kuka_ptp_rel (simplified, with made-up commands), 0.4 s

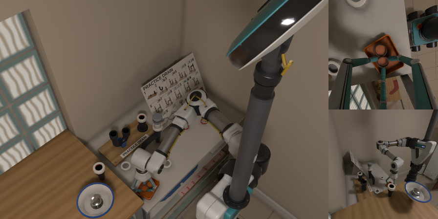R joints 87 21 -108 121 73 -76 -32, 429 39 19, 1 0 -100, -71 70 -1, 34, tips 0 -25 198, 21 11 198, -19 11 199. Torso joints 312. Base. Camera -142 495 1522, 44 -46 -77, -72 -69 0

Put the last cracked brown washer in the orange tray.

PTP_REL {A1 -0.11, A2 -0.04, A3 -0.05, A4 -0.13, A5 -0.09, A6 0.06, A7 -0.05}
GRIP(19.6)
SET_middle({middle_x -0.5, middle_y -1.8, middle_z -0.4})
